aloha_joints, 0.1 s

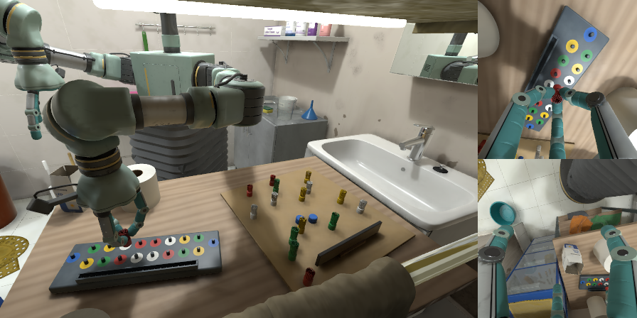R joints 106 25 -83 103 -116 125 127, 449 -81 202, 0 0 -100, 0 100 0, 142, tips 0 -82 147, 71 41 147, -71 41 147. L joints 93 38 -88 75 -127 115 -90, 588 277 78, -1 0 -100, 3 -100 0, 9, tips 0 12 146, 11 -7 146, -10 -6 146. Torso joints 252. Base. Camera 784 590 413, -81 -32 -48, -38 92 3
[1.619, 0.668, -1.544, 1.314, -2.213, 2.007, -1.562, 0.06, 0.000, 0.012, 0.146, 0.011, -0.007, 0.146, -0.010, -0.006, 0.146, 1.851, 0.438, -1.442, 1.795, -2.032, 2.180, 2.208, 1.00, 0.000, -0.082, 0.147, 0.071, 0.041, 0.147, -0.071, 0.041, 0.147, 0.252, 0.000, 0.000, 0.000]

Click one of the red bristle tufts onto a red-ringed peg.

[1.613, 0.613, -1.550, 1.216, -2.212, 1.984, -1.593, 0.14, 0.000, -0.011, 0.131, -0.018, 0.010, 0.123, 0.018, 0.010, 0.123, 1.851, 0.438, -1.441, 1.797, -2.031, 2.180, 2.209, 1.00, 0.000, -0.082, 0.147, 0.071, 0.041, 0.147, -0.071, 0.041, 0.147, 0.252, 0.000, 0.000, 0.000]
